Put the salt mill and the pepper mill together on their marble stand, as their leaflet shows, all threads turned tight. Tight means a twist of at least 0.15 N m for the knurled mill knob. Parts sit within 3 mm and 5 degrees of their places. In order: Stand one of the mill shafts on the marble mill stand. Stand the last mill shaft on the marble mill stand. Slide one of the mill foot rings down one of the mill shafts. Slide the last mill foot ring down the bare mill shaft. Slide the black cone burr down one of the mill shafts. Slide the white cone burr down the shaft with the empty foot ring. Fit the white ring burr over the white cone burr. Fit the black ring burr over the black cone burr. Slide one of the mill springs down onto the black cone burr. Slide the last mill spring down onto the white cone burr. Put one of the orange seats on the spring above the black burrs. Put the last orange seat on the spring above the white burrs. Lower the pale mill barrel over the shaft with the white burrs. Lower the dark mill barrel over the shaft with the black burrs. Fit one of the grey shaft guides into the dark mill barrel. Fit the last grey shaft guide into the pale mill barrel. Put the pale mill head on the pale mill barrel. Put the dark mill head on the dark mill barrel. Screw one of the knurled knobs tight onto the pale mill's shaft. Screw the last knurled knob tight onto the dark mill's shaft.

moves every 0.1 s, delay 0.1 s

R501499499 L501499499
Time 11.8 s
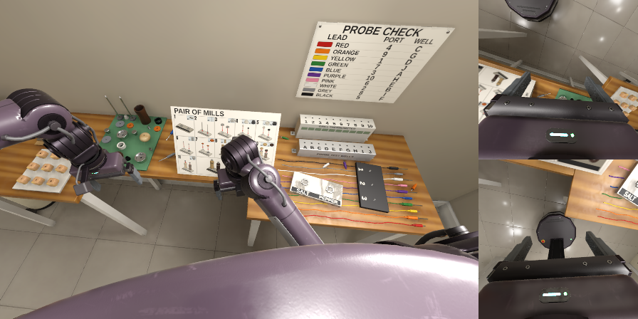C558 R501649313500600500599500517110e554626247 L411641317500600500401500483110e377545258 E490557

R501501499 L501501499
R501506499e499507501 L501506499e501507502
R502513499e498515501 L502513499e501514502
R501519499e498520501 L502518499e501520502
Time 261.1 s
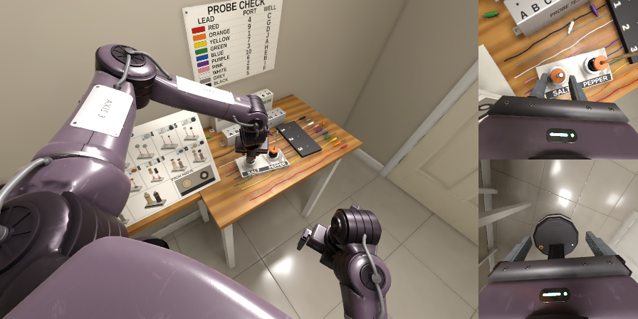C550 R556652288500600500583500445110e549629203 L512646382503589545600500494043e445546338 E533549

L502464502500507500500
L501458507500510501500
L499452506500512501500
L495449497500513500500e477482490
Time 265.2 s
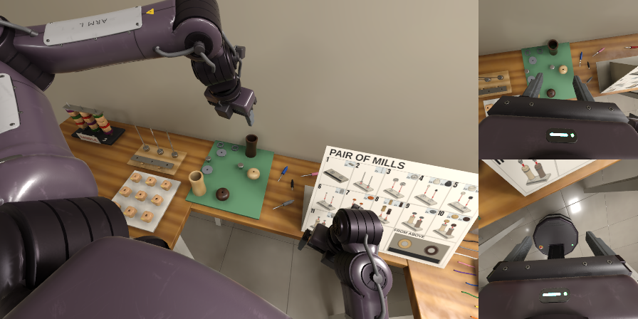C550 R557651288500600500583500445110e551629203 L502593366522589540587500451061e416533324 E533549

hold
hold
hold
hold
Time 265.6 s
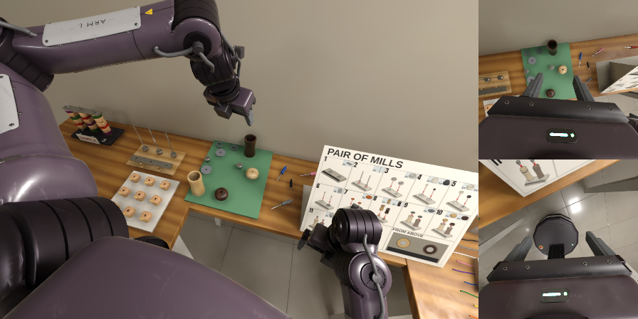C550 R556651288500600500583500445110e549629204 L501593366522589540587500451061e414534324 E533549

hold
hold
L500502504500501500500
L498506513500502500500
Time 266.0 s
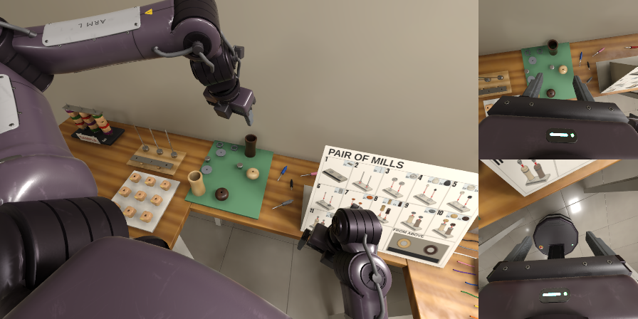C550 R556652288500600500583500445110e550629204 L501593366522589540587500451061e414534324 E533549

L496512524500503500500
L495517534500505500500
L494520539500506500500
L492524540501507500500
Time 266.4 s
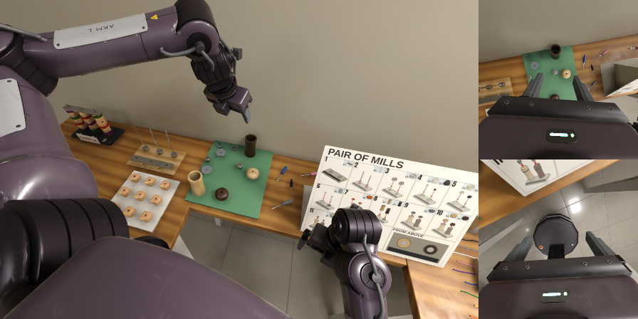C550 R556652288500600500583500445110e550629204 L499599379524589538584500446061e414537325 E533549

L488527535501508500500
L483530528501509500500
L477533513501510500500
L473533498501510499500
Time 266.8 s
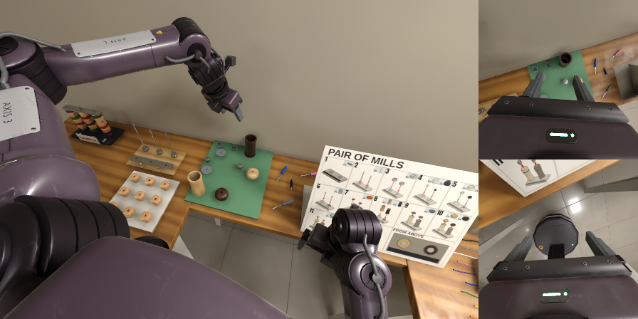C550 R556652288500600500583500445110e549629203 L493612393529589535576501436061e412543325 E533549

L471531482500509499500
L472528469500508500500
L473523462500507500500
L474520459500506500500
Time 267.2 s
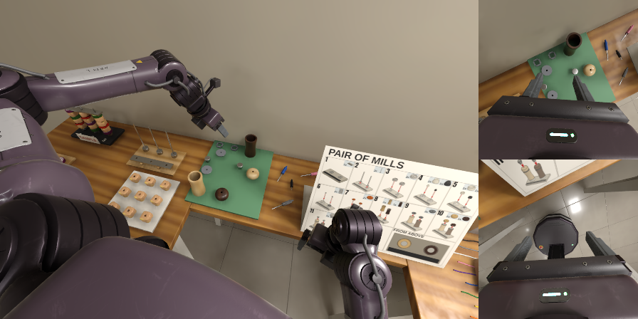C550 R556651288500600500583500445110e550629203 L480626385533589531567500426061e399552314 E533549

L476518457500505500500
L477517456500505500500
L479515459500504500500
L481512464500504500500e485516464
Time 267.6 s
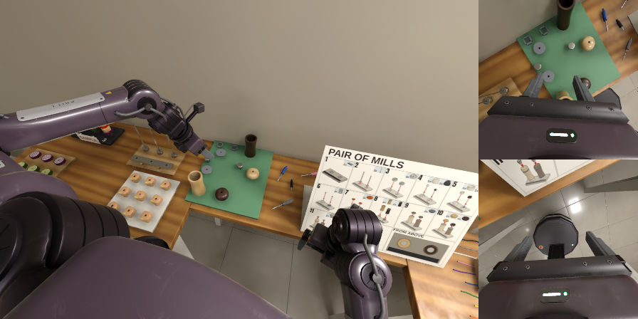C550 R556651288500600500583500445110e550629204 L469634367536589528561500421061e388560297 E533549

L486510473500503500500
L491507481500502500500
L494504487
L497502493499501500500
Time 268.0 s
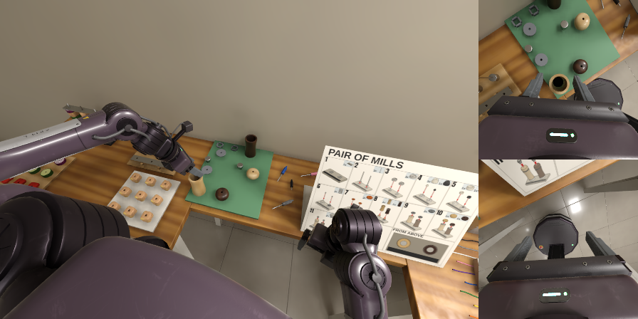C550 R556652289500600500583500445110e550629204 L464639356537589527558501418061e385564287 E533549

L499500496
hold
hold
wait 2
L500504499
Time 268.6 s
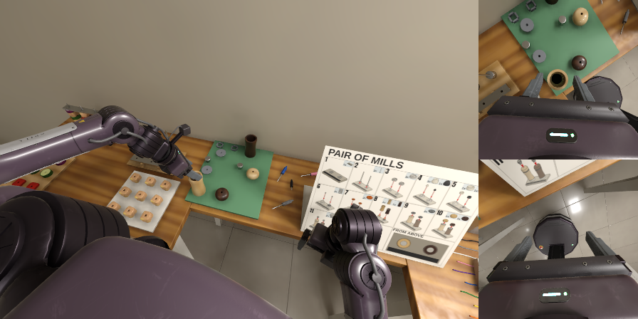C550 R556652289500600500583500445110e550629204 L463639355537589526557500418061e385564286 E533549

L500509499
L501515499
L501518498
L500516498
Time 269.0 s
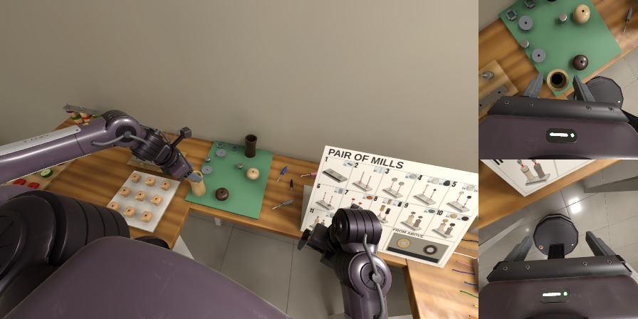C550 R556652289500600500583500445110e550629204 L463645355537589526557500418061e385563288 E533549

L500511499501500500481e502494507
L500507498
L501503498
L501501499
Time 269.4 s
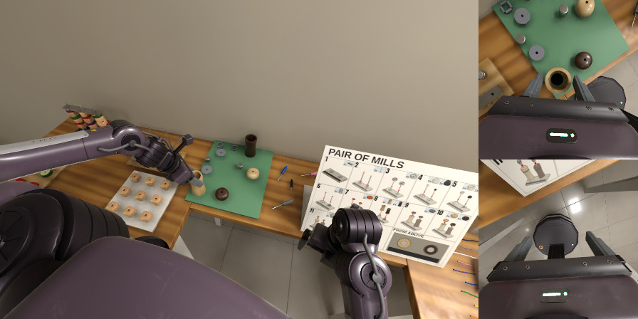C550 R556651288500600500583500445110e550629204 L463649355537589526557500418051e385561290 E533549

L500500499
hold
hold
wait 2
L500493498
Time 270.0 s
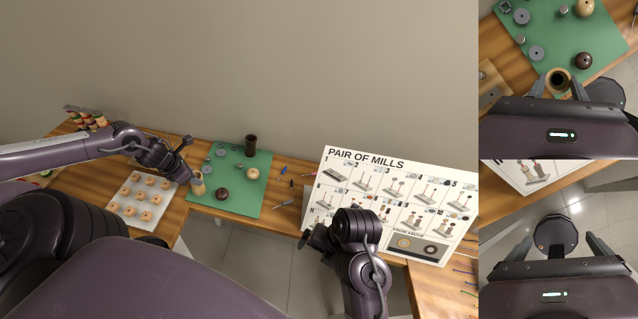C550 R556651289500600500583500445110e550629204 L463649355537589526557500418048e385561290 E533549

L500485499
L503477503
L507473509500499500500
L513474521500497500500
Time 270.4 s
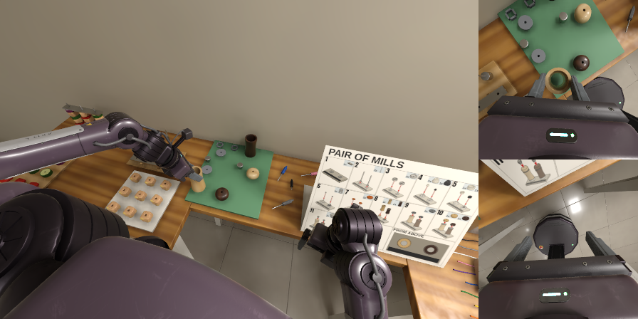C550 R556651289500600500583500445110e550629204 L465641357537589527558500418048e386560290 E533549

L519478531500496500500
L523479537500495500500
L525477540501495500500
L525475539501495500500
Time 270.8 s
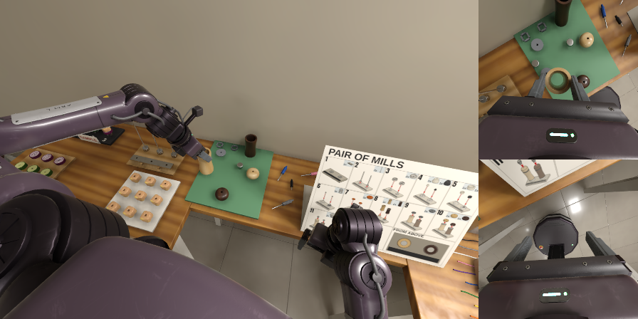C550 R556651288500600500583500445110e550629204 L474631373535589529563500423048e393556306 E533549

L525473537500494500500
L526471534500493500500e530481532
L527469532501493500500
L527465529501492501500
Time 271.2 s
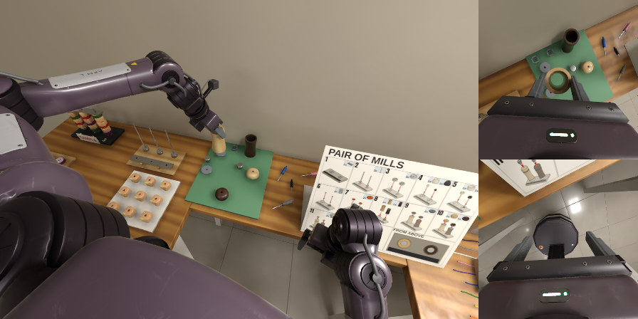C550 R556652288500600500583500445110e550629203 L485619389532589532571500429048e406548320 E533549

L527464523500491501500
L528459515501490500500
L527456505501490500500
L523456491500490500500
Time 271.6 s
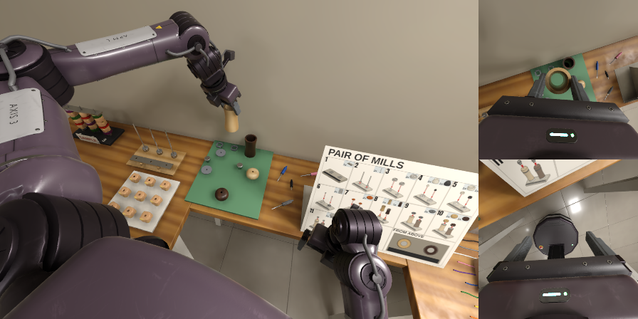C550 R556652288500600500583500445110e550629203 L497602397527589537580500441048e418540328 E533549

L519457480500490500500e517479504
L515460470500491500500e511476499
L512463464500492500500e509472495
L509468463500492501500e507469492
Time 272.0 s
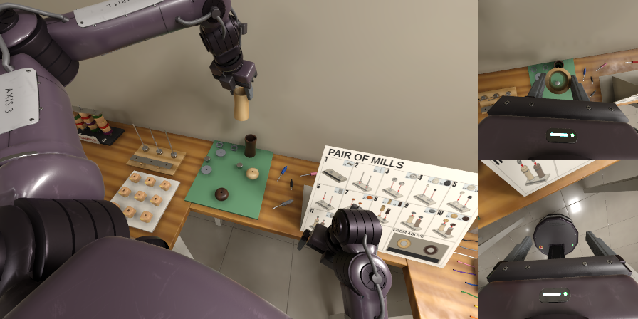C550 R556651288500600500583500445110e550629203 L504584385522589540588500453048e423530328 E533549

L506474465500493501500e505469489
L504481472500496500500e503475489
L502487480499497500500e503482491
L501492487e503487494
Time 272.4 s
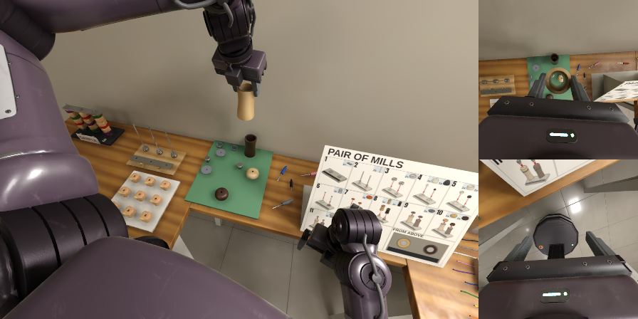C550 R556651288500600500583500445110e549629204 L506575374518589542592500460048e424519323 E533549

L501495493500499500500e503492497
L501497496e502496499
L501499497
hold
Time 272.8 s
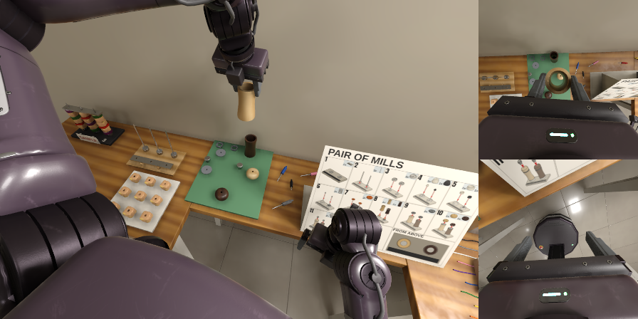C550 R556652288500600500583500445110e550629204 L506575372518589542592500461048e424517322 E533549

hold
hold
B501497494
B503491484
B506484473
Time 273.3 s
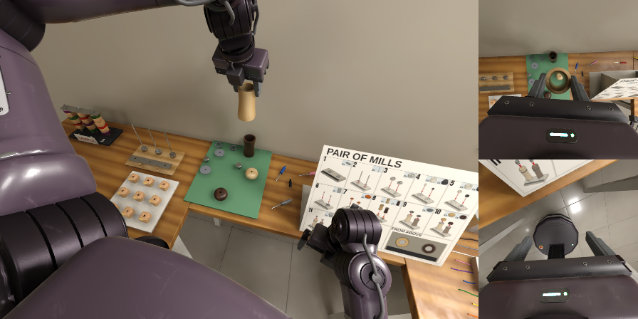C550 R557651288501600500583499445110e551629203 L507575372518589542592500461048e426517322 E533549

B508477463
B509471453
B510466444
B512463437
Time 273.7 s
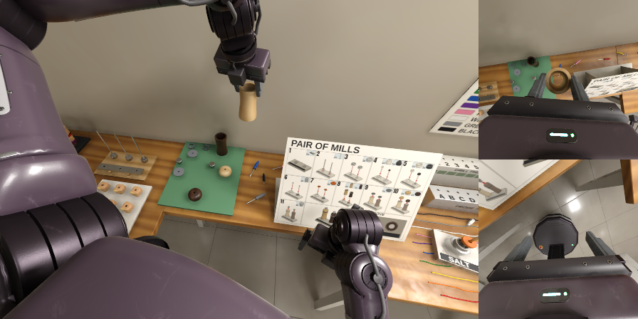C550 R556652288500600500583500445110e550629203 L507575372518589542592500461048e425516321 E533549

B513459431
B513456427
B513454424
B513454423
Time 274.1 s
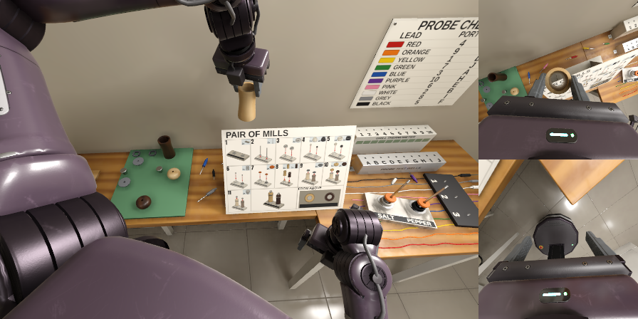C550 R556652288500600500583500445110e550629203 L507575372518589542592500461048e424516321 E533549

B513455423
B513456425
B513458430
B512461435
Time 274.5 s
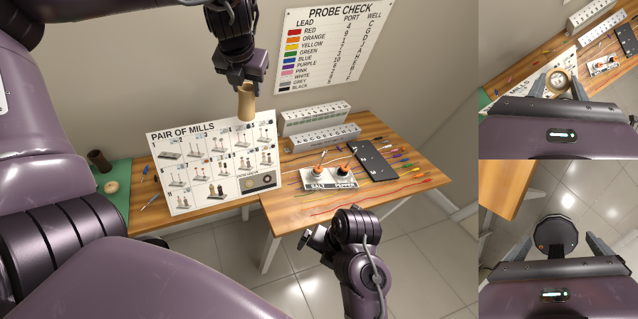C550 R555652288500600500583500445110e549629203 L506575372518589542592500461048e423517322 E533549

B510466442
B509470449
B508476459
B506482470
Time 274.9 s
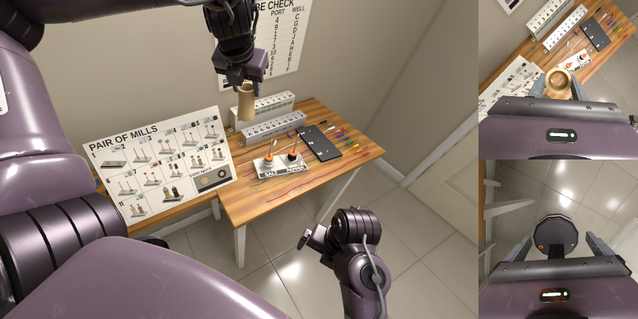C550 R555652288500600500583500445110e548629204 L506574372517589542592501461048e423517322 E533549

B504489480
B502495491
hold
hold
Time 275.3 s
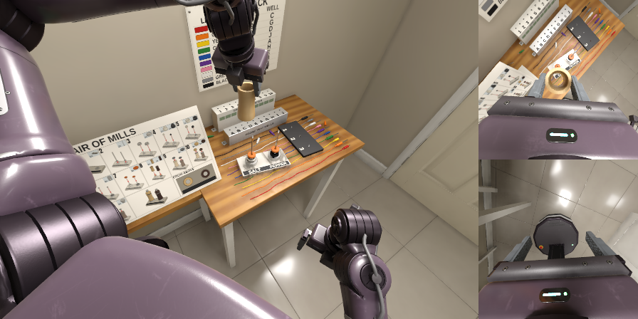C550 R555652288500600500583500445110e549629204 L506575372517589542592501461048e423517322 E533549

hold
hold
hold
hold
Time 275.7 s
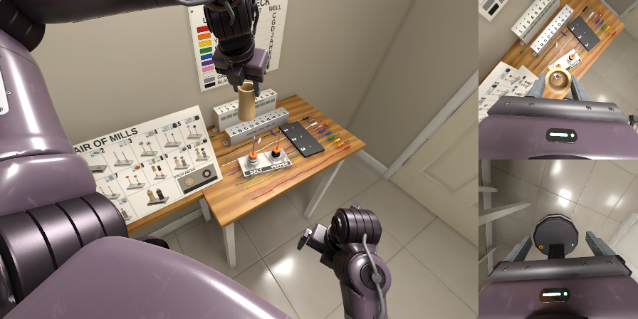C550 R556652288500600500583500445110e550629204 L506575372518589542592500461048e424517322 E533549

hold
hold
hold
L502505501500499500500
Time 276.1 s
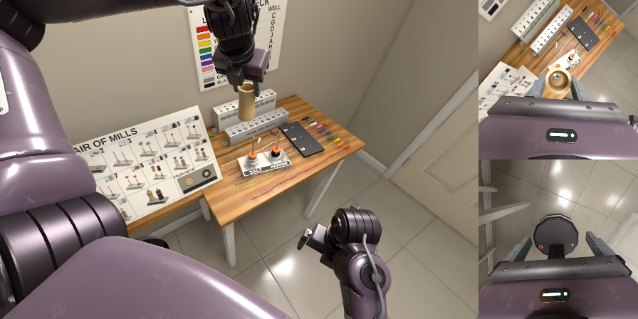C550 R556652288500600500583500445110e550629204 L506575372518589542592500461048e424517322 E533549

L504512504500498500500
L506523509500497500500
L508532514500495500500
L510538517500494500500
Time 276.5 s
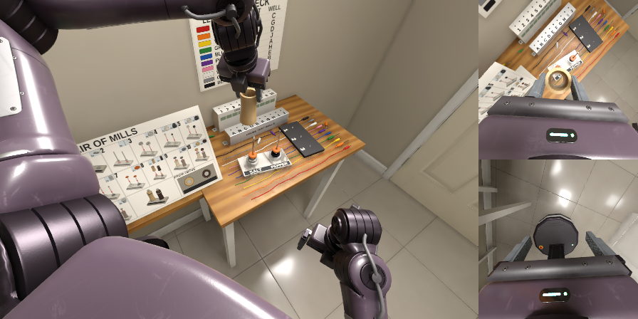C550 R556652288500600500583500445110e550629204 L509585377515589542594500466048e428519325 E533549

L511540517501494500500
L509537515501494500500e520508511
L507530512501495499500e517511511
L505522508e511515510
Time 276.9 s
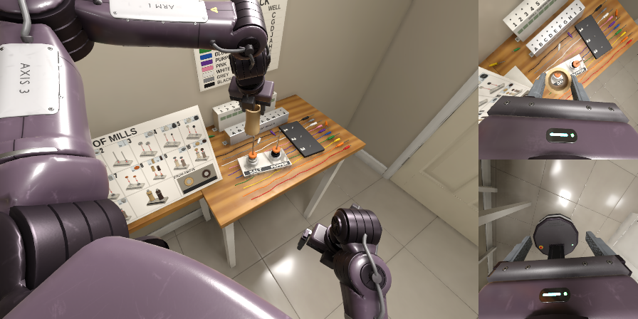C550 R556652288500600500583500445110e549629203 L513601384511589544597500474048e436523330 E533549

L503515505500498500500e508512507
L502509502
L502504500
hold
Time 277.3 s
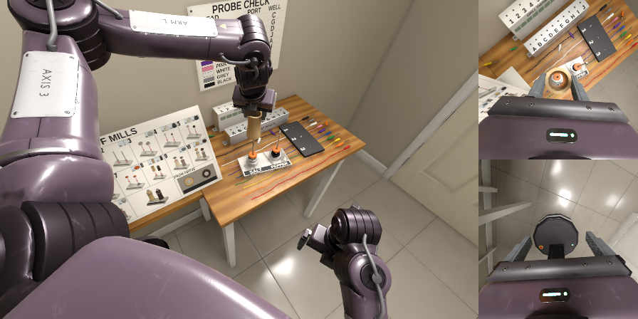C550 R556651288500600500583500445110e549629203 L514606386511589544597500476048e438527332 E533549

hold
hold
hold
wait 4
L501505501
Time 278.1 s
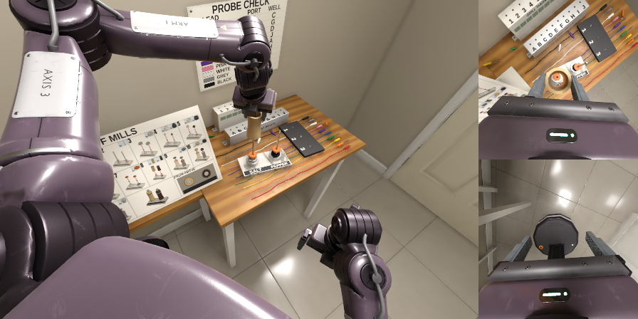C550 R556651288500600500583500445110e549629204 L514606386511589544597500476048e438527332 E533549

L502513504
L502524503e503517507
L500534500e502523508
L499540499e504521507
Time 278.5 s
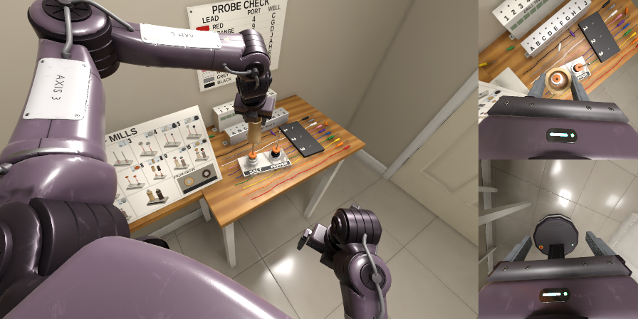C550 R556652288500600500583500445110e549629204 L514617388511589544597500476048e440533335 E533549

L500541498e507518506
L501539498e508516505
L501535498e509516505
L500527498e505513503
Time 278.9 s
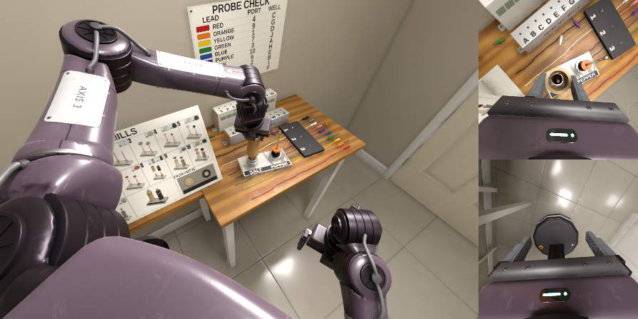C550 R556651288500600500583500445110e549629203 L514635388511589544597501476048e443540337 E533549

L500519498e504514503
L500512499e500512501
L500506499500500499512e500508501
Le500506501
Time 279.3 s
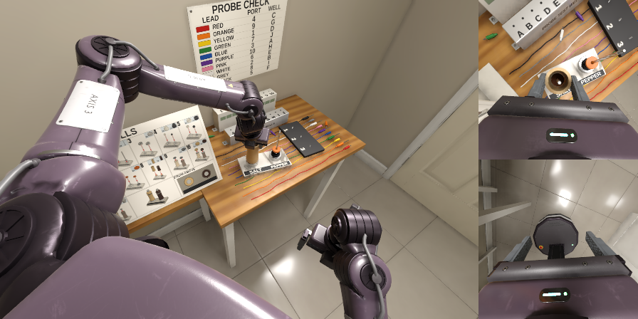C550 R556651288500600500583500445110e549629203 L514642388511589544597500476048e443545338 E533549

L500499498
hold
hold
hold
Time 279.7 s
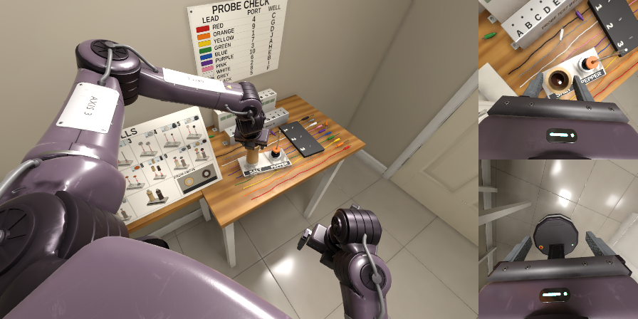C550 R556652288500600500583500445110e549629203 L514642388511589544597500476060e442546338 E533549

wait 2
L499493495
L498486489
L497475483
L496465480501500500500
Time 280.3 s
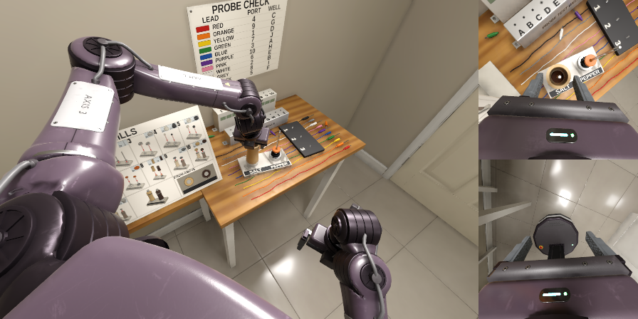C550 R556652288500600500583500445110e549629203 L513636384512589544597499476060e439543337 E533549

L498456485501501500500e489481494
L500450492502502500500
L502447497502502500500
L503448499502501500500
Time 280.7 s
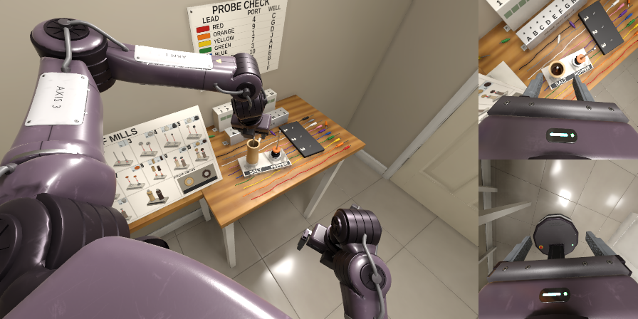C550 R556652288500600500583500445110e549629204 L513615380513588546596499473060e434536334 E533549

L503451499502501500500
L502457498502502500500
L502467498e501487496
L501477499e503489497
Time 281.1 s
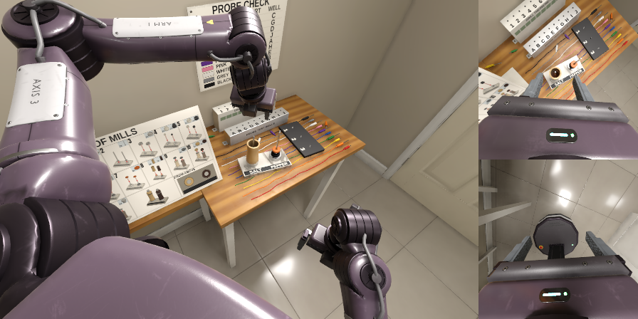C550 R556652288500600500583500445110e549629204 L514597380515586548596500471060e432530332 E533549

L501485499501500500500e503492498
L501491499e502493498
hold
hold
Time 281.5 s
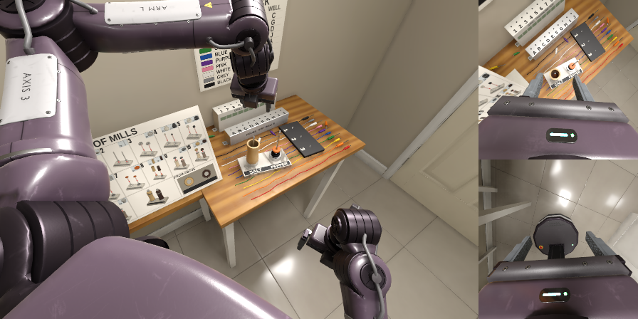C550 R556652288500600500583500445110e549629204 L514593380515586549596500471060e433527331 E533549

hold
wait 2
B499503506
B496509516
B493515527
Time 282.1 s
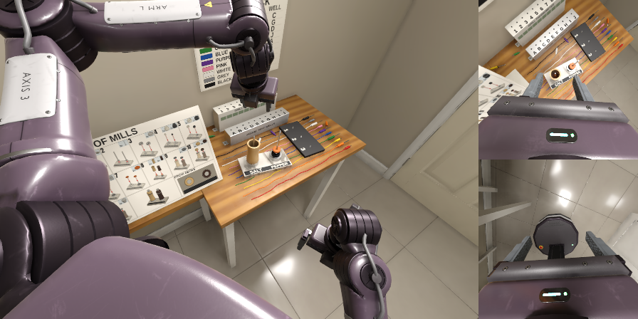C550 R555652288500600500583500445110e548629204 L514593380515586549596500471060e430527331 E533549

B490520537
B488526546
B486531555
B483534563
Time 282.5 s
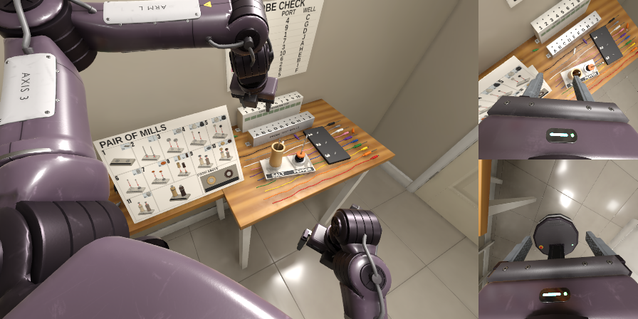C550 R555652288500600500583500445110e547629205 L514592380515586549596500471060e427527330 E533549

B481536569
B480539573
B480541575
B479541577
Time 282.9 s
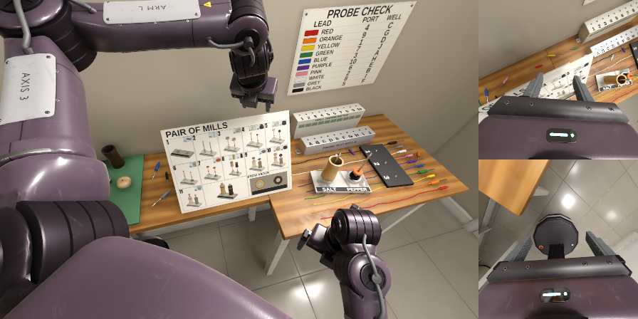C550 R555652288500600500583500445110e547629205 L514593380515586549596500471060e426527329 E533549

B479541577
B479540575
B480538571
B482535566
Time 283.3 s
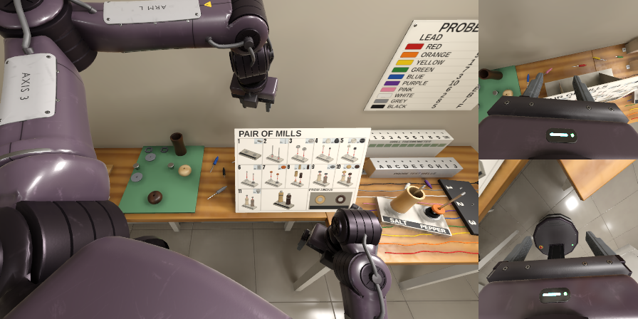C550 R556652288500600500583500445110e548629205 L514593380515586549596500471060e428527329 E533549

B485532560
B487528552
B489523542
B492517532
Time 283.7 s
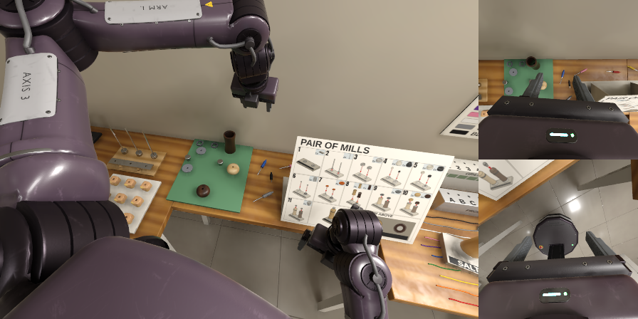C550 R556652288500600500583500445110e549629204 L515593380515586549596500471060e431527330 E533549

B495512522
B497506511
hold
hold
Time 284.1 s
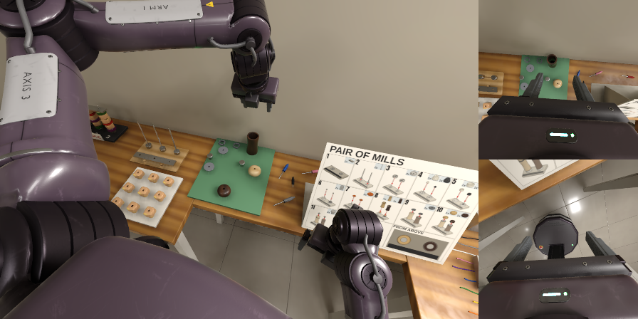C550 R557652288500600500583500445110e550629203 L515593380515586549596500471060e434527331 E533549

hold
hold
hold
hold
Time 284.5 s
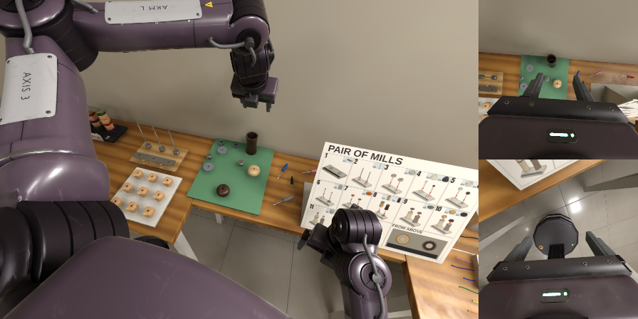C550 R555652288500600500583500445110e549629204 L514593380515586549596500471060e432527331 E533549

hold
hold
hold
L500500499
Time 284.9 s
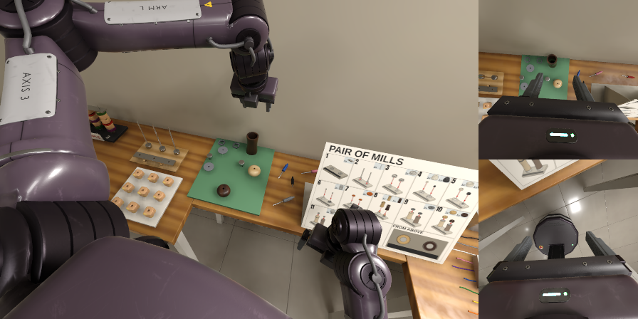C550 R556652288500600500583500445110e549629204 L514593380515586549596500471060e433527331 E533549

L500505502
L500513507
L501525513501501500500
L501535519502502499500
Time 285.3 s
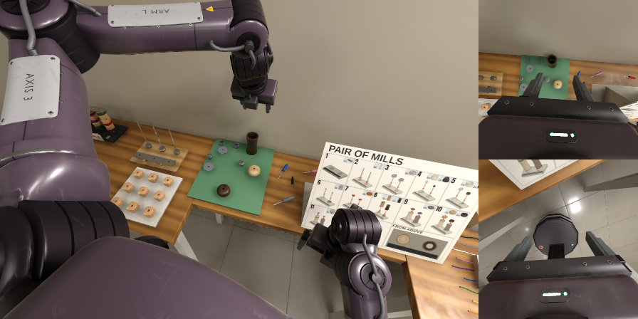C550 R556652288500600500583500445110e550629204 L514597383515586549596500471060e433529332 E533549

L501541523502502499500
L500544525502501500500
L501544525502501499500e513516508
L501544524503502499500
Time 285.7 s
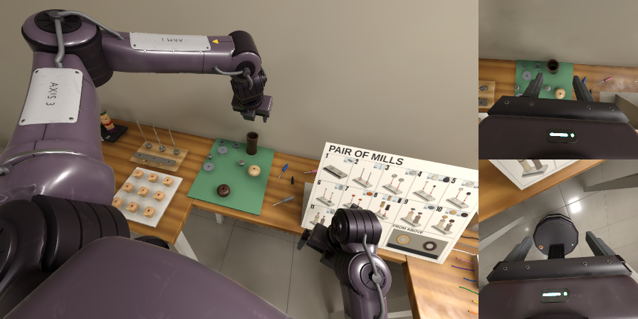C550 R556652288500600500583500445110e550629203 L515616394516585550595500469060e437537335 E533549

L501541523
L501536520502501499500
L501528515
L500519511501501499500
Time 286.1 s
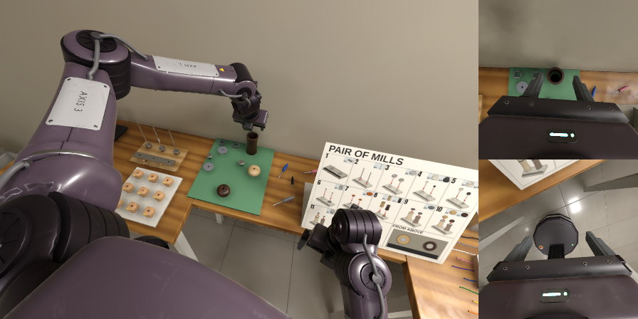C550 R556652288500600500583500445110e549629203 L515634404518584552594500467060e441545337 E533549

L501510506
L501505502501501500500
hold
L500500499
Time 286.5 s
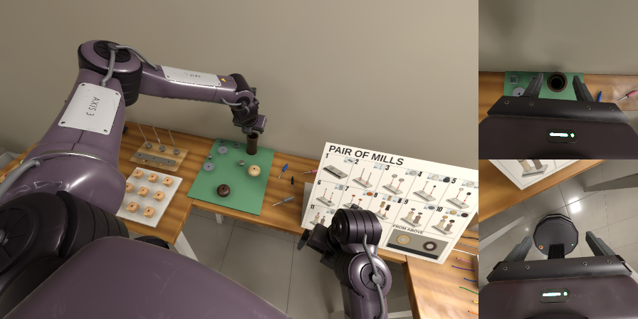C550 R556652288500600500583500445110e549629203 L515639407519583553594500466060e443546338 E533549

hold
hold
hold
L500506498
